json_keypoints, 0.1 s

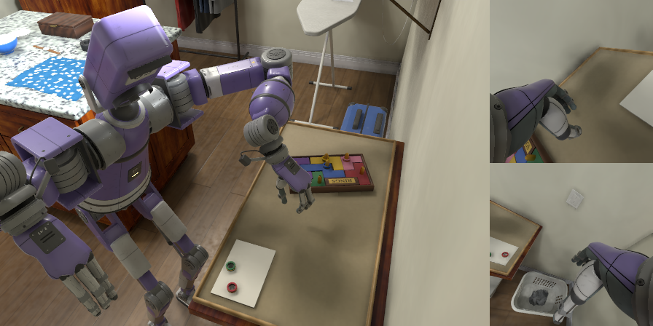R 378 -338 298, 0 0 -100, 100 0 0, 96, tips 15 -12 123, 21 106 124, 4 106 125, -13 107 122. L 494 161 98, 0 0 -100, -100 -3 0, 34, tips 15 -22 125, 24 -71 126, 6 -71 125, -10 -40 66. Base. Camera 818 -436 854, -47 58 -67, 81 59 -5
{"right": {"points": [377.8, -338.2, 418.4, 319.8, -338.4, 298.4, 435.8, -338.4, 298.4], "thumb": [14.9, -12.0, 123.1], "index": [21.1, 105.6, 124.2], "middle": [3.9, 106.3, 125.3], "ring": [-12.6, 106.7, 121.6]}, "left": {"points": [493.4, 161.2, 218.5, 466.8, 160.6, 98.4, 520.4, 162.2, 98.5], "thumb": [15.0, -22.3, 124.7], "index": [23.8, -71.0, 125.8], "middle": [6.4, -70.9, 125.5], "ring": [-10.1, -40.1, 65.8]}, "base": [0.0, 0.0, 0.000]}

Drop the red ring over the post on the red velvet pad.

{"right": {"points": [377.8, -338.5, 418.3, 319.9, -338.6, 298.3, 435.9, -338.6, 298.3]}, "left": {"points": [490.1, 98.4, 219.0, 463.3, 98.8, 98.9, 517.3, 98.5, 99.0], "thumb": [15.2, -22.1, 124.7], "index": [24.2, -71.1, 125.8], "middle": [6.4, -71.4, 125.5], "ring": [-10.2, -40.1, 65.4]}, "base": [-0.2, 0.1, 0.000]}
